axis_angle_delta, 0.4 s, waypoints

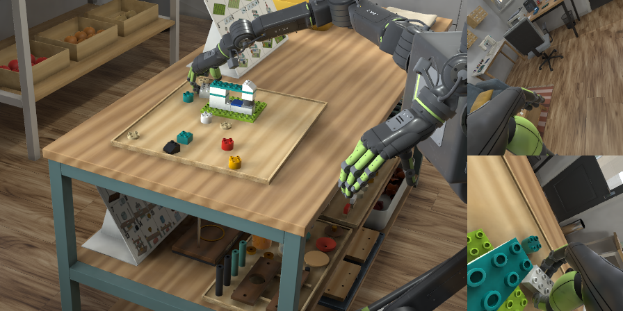R 485 -643 26, -7 -27 -96, 97 -25 0, 29, tips 15 23 125, 24 67 126, 6 67 126, -10 40 66, -21 39 59. L 357 354 293, 0 0 -100, -100 0 0, 96, tips 15 12 123, 21 -106 124, 4 -106 125, -13 -107 122, -28 -104 102. Base. Camera 817 1325 912, -19 -85 -49, -98 19 4

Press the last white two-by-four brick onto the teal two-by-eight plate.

right position: 0.0 0.0 -0.1; gripper: 1.1; thumb: 0.3 3.3 -1.1; index: -0.2 -1.4 -0.4; middle: -0.1 -1.4 -0.6; ring: 0.0 0.0 -0.4; little: 0.1 0.1 -0.4
left position: 0.0 0.0 0.0
base: 0.0 0.0 0.0
